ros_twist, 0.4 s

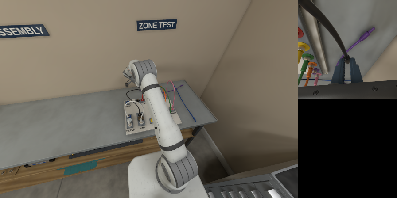R 720 15 77, 9 -53 -84, 99 17 -1, 10. Base. Head -13 46. Camera 2 132 675, 68 -16 -72, -22 -97 0

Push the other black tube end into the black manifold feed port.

twist: {linear: {x: -0.017, y: 0.046, z: 0.040}, angular: {x: 0.89, y: 0.27, z: 0.56}}
gripper: {position: 0.000}
cmd_vel: {linear: {x: 0.000, y: 0.000}, angular: {z: 0.000}}
head: {pan: 0.00, tilt: 0.00}
